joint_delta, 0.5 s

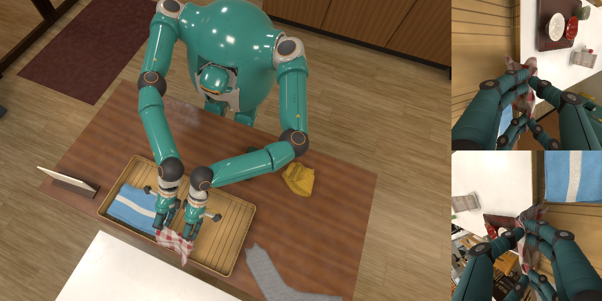R joints 103 7 -83 33 71 -63 -126, 695 64 969, 55 0 -83, -83 -1 -55, 0, tips 0 -12 144, 12 4 147, -12 3 146. L joints 83 43 -62 75 -126 71 52, 689 164 973, 58 3 -82, 82 0 58, 0, tips 0 11 145, 12 -4 147, -12 -4 147. Torso joints 478. Base. Camera 766 326 1878, -40 -18 -90, -41 91 0

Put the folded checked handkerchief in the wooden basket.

R449514483573538474530500t500525486i500478487m500479488 L449498483529542524510500t500472484i500523487m500520488
